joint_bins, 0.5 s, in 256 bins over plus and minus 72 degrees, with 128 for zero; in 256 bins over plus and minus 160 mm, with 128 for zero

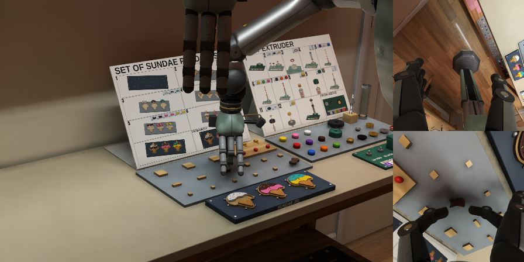R joints 65 78 -100 88 -55 -4 3, 391 -546 44, 0 1 -100, -10 99 1, 35, tips 0 -27 129, 23 101 131, 0 26 131, -23 102 129. L joints 153 32 -127 114 -72 47 -107, 449 185 507, 0 0 -100, 0 -100 0, 126, tips 0 76 145, 23 -74 147, 0 -74 147, -23 -74 147. Torso joints 812. Base. Camera 434 1120 765, 3 -93 -36, -100 -4 4

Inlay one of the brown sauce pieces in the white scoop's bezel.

124 124 127 123 133 129 128 72 128 128 128 128 128 128 128 128 128 128 128 128 128 128 128 128 128 128 128 255 128 128 128 128 128 128 128 128 128 128 128 128 128 128 128 128
